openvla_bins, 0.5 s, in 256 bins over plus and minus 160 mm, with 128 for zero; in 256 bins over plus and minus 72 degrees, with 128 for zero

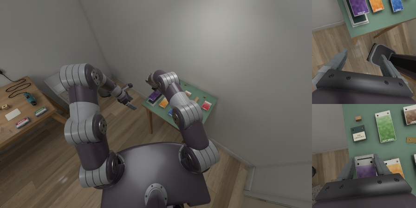R 35 -134 924, 31 17 93, 79 50 -36, 57. L -176 -4 788, 43 44 79, 38 70 -60, 94. Base. Camera 761, 0 -56 -83

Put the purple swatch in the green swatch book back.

130 127 132 128 128 128 127 128 128 128 128 128 128 255 128 128 128
